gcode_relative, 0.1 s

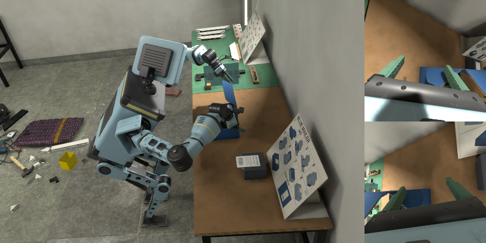R 634 -196 183, 56 38 -74, 14 -92 -37, 100. L 636 192 184, 56 -40 -73, -16 -91 38, 100. Base. Camera 435 -1563 1326, -6 78 -63, 99 -2 -12

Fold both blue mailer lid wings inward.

T1 G91 G1 X-9.7 Y8.1 Z-2.1 A0.8 B0.4 C-1.2 S100.1
T2 G91 G1 X-9.9 Y-6.1 Z-2.0 A-0.9 B0.7 C1.3 S99.8
